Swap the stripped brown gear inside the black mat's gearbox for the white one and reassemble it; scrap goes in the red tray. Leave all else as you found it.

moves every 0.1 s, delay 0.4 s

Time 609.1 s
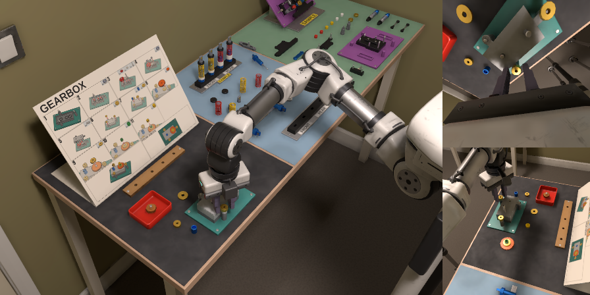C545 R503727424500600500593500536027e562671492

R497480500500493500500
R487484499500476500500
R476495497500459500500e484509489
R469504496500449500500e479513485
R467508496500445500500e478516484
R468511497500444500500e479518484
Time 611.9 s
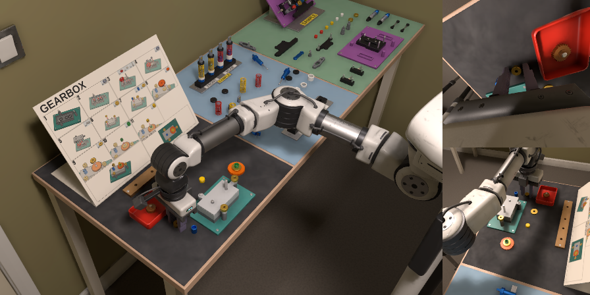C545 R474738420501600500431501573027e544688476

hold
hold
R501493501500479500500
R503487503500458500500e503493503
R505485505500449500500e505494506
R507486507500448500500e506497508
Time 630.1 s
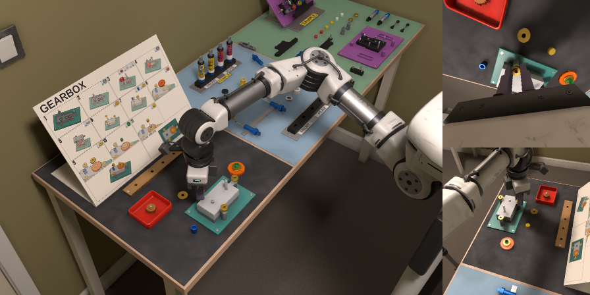C545 R489727436501600500517500599017e560668490

R499499500500556501500
R499499500500556501500e500502501
R499499500500553501510
R499499500500535500507
R499499500500511500500
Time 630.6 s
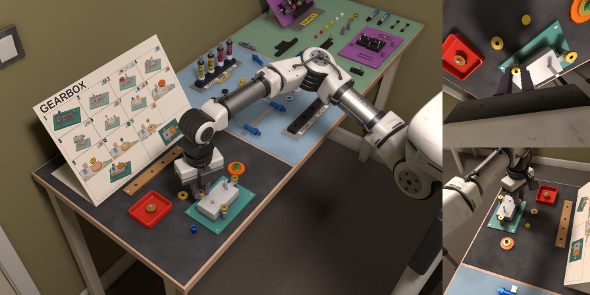C545 R489727436501600500594499535017e560668490

R500500500501480500500
R500500500500456500500e499510503
R500500500500446500500
R500500501500444500500e499510503
R501501500500444500500
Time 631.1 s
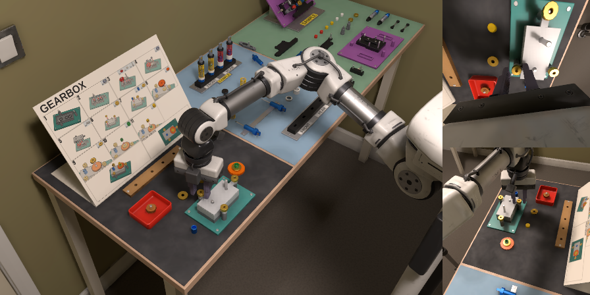C545 R488727435501600500594499465027e560667489

R500500500500444500500e499509502
R500500500500443500500
R500500500500443500500e498509501
R500501499500444499500
R500500500500444500500e497509500
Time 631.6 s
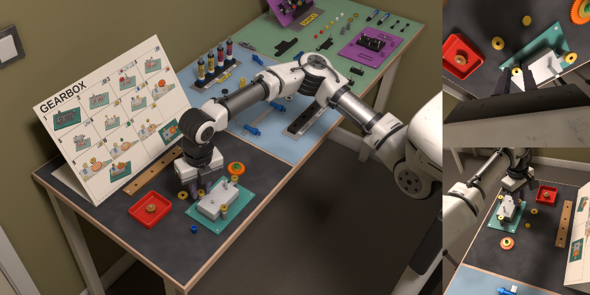C545 R488727436500600500584500554024e559673491

R500500500500444500500
R500500500500444500500e498507500
R500500500500443500500
R500500500500443500500e499505500
R500500500500444500500
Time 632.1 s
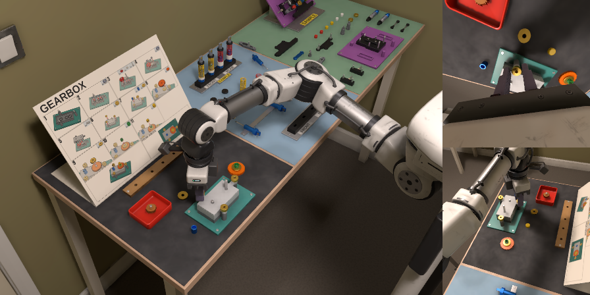C545 R488727435500600500495500600024e558679491

R500500500501444500500e499505500
R500500500500444500500
R500500500500444500500e499505500
R500500501500444500500
R501500500500444500500e498504499
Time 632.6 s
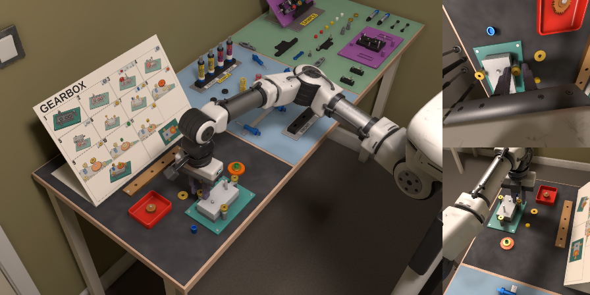C545 R488727435500600500411500546024e557682492

R500500500500443500500e500499500
R500500500500443500500e502489500
R500500500500444500500e502491500
R500500500500448500485
R500500500500465500500
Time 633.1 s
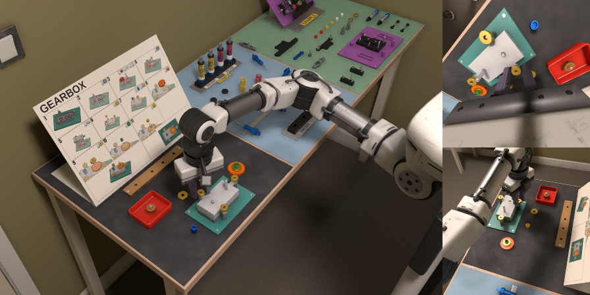C545 R488727436500600500415500447024e557686492

R500500500500489500500
R500500500500519500500e502496501
R500500500500544500500
R500500500500555500500e500493499
R500500500500556500500
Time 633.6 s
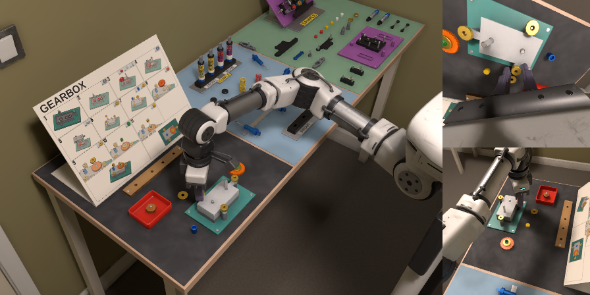C545 R488727436500600500491500400022e557684491

R500500500500556500500e502492500
R500500500500556500500
R500500500500556500500e501491499
R500500500500557500500
R500500500501557500500e502490499
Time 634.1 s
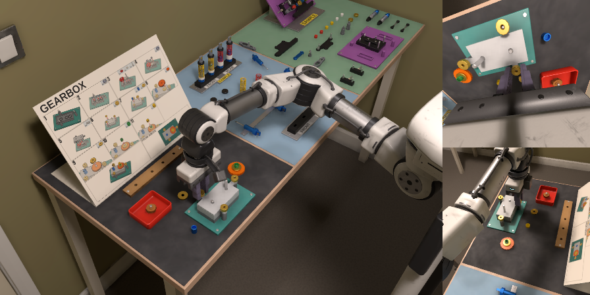C545 R488727436500600500428500430018e558682492

R499500500501556500500
R499500500500556501500e502490499
R499500500500556501500
R499500500500557500500e502489498
R499499500500557500500
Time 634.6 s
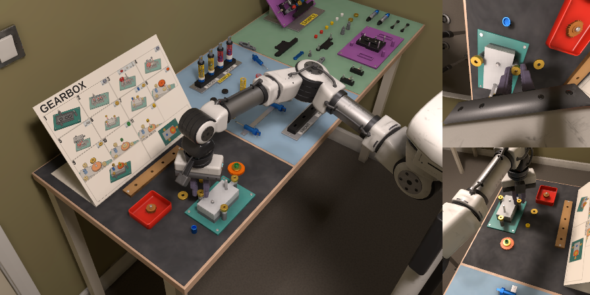C545 R489727436501600500404501528018e558677491

R499499500500556501500e502489498
R499499500500556501500e503487498
R499499500500556501500
R499499500500556500500e502487496
R499499500500557500500e500497499
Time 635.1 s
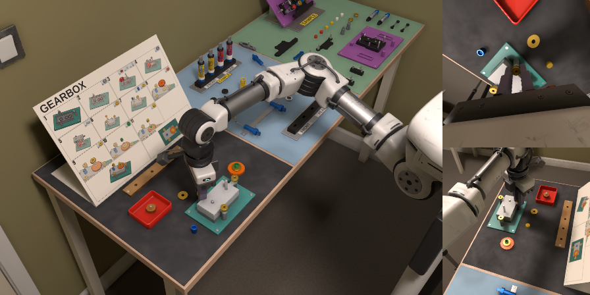C545 R489727436501600500476500597017e559672491

R499499500500557501500
R499499500501556501500
R499499500501556501500e500502500
R499499500500556500500
R499499500500553500510
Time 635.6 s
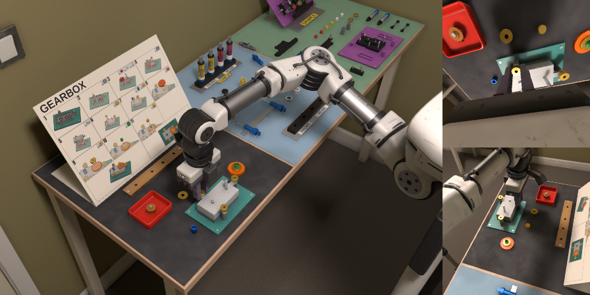C545 R489727436501600500572499570017e560668490

R499499500500535501507
R499499500500515501500
hold
hold
R500500500500500500500
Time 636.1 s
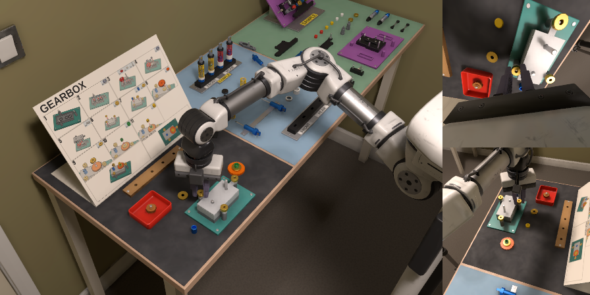C545 R489727436501600500597499475017e560667489

hold
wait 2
R500500500500477500500e499503501
R500500500500453500500
R500500500500444500500e498512503
R500501500500444500500
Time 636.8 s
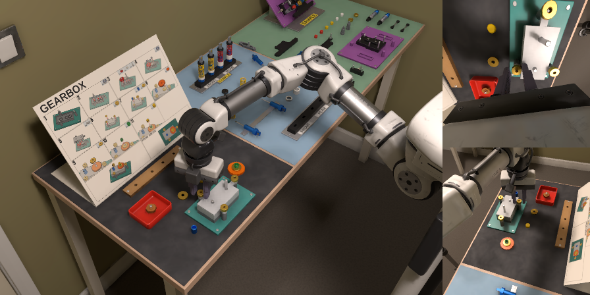C545 R488727436500600500593500462024e561667489

R501500500500444500500e498510502
R500500500500444500500
R500500500500444500500e497509501
R500501500500443499500
R500500500501443500500e497509500
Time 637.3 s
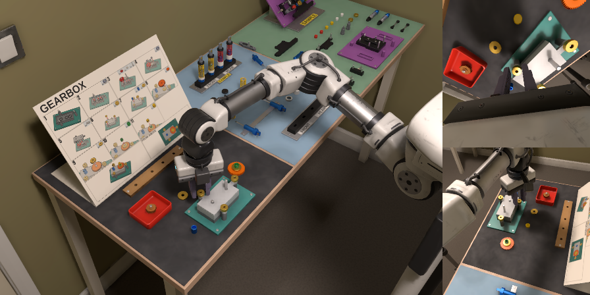C545 R488727436500600500593500536024e560671491

R500500500500444500500
R500499500500444500500e498507500
R500500500500444500500
R500501500500444500500e498506500
R500501500500443500500
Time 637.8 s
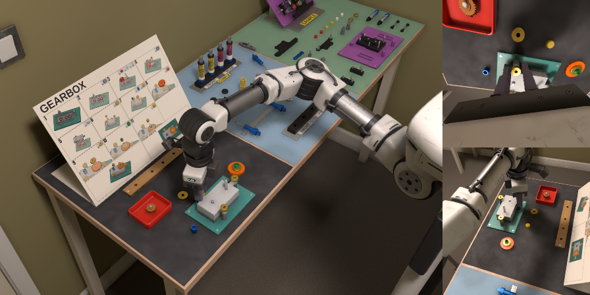C545 R488727436500600500516500599024e559677491

R500500500500443500500e497506499
R500500500500444500500
R500500500501444500500e498505499
R500500500501444500500
R500500500500444500500e499505500
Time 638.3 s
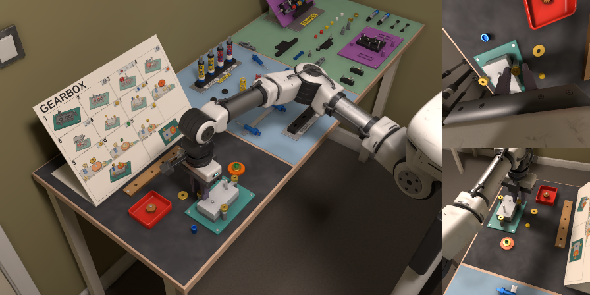C545 R488727436500600500423500563024e558681492

R500500500500444499500
R500500500500443500500e498504499
R500500500500443500500e502495501
R500500500500444500500e502489500
R500500500500448500484
